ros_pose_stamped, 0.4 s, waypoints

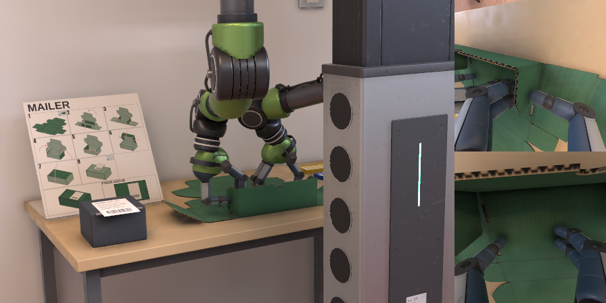R 385 -42 20, 7 1 -100, 2 100 1, 78, tips 0 -48 146, 12 47 147, -12 47 146. L 355 100 28, -3 -45 -89, -1 89 -45, 0, tips 0 6 126, 12 -9 130, -12 -9 132. Base. Camera -1144 843 492, 88 -43 -20, -44 -90 -3
right_pose: {position: {x: 0.3850, y: -0.0416, z: 0.0199}, orientation: {x: 0.009, y: 0.999, z: 0.007, w: 0.035}}
right_gripper: {position: 0.0779}
right_thumb: {thumb_x: 0.0000, thumb_y: -0.0479, thumb_z: 0.1456}
right_index: {index_x: 0.0115, index_y: 0.0470, index_z: 0.1468}
right_middle: {middle_x: -0.0115, middle_y: 0.0471, middle_z: 0.1463}
left_pose: {position: {x: 0.3553, y: 0.1002, z: 0.0283}, orientation: {x: -0.001, y: -0.973, z: 0.232, w: 0.017}}
left_gripper: {position: 0.0000}
left_thumb: {thumb_x: 0.0000, thumb_y: 0.0058, thumb_z: 0.1256}
left_index: {index_x: 0.0115, index_y: -0.0092, index_z: 0.1303}
left_middle: {middle_x: -0.0115, middle_y: -0.0092, middle_z: 0.1323}
base: {forward: 0.0000, left: 0.0000, turn_left: 0.000}

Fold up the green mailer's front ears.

right_pose: {position: {x: 0.3833, y: -0.0435, z: 0.0099}, orientation: {x: 0.004, y: 0.999, z: 0.000, w: 0.036}}
right_gripper: {position: 0.0514}
right_thumb: {thumb_x: 0.0000, thumb_y: -0.0339, thumb_z: 0.1309}
right_index: {index_x: 0.0115, index_y: 0.0342, index_z: 0.1340}
right_middle: {middle_x: -0.0115, middle_y: 0.0311, middle_z: 0.1303}
left_pose: {position: {x: 0.3561, y: 0.1013, z: 0.0256}, orientation: {x: 0.001, y: -0.972, z: 0.234, w: 0.015}}
left_gripper: {position: 0.0005}
left_thumb: {thumb_x: 0.0000, thumb_y: 0.0078, thumb_z: 0.1256}
left_index: {index_x: 0.0115, index_y: -0.0103, index_z: 0.1304}
left_middle: {middle_x: -0.0115, middle_y: -0.0113, middle_z: 0.1324}
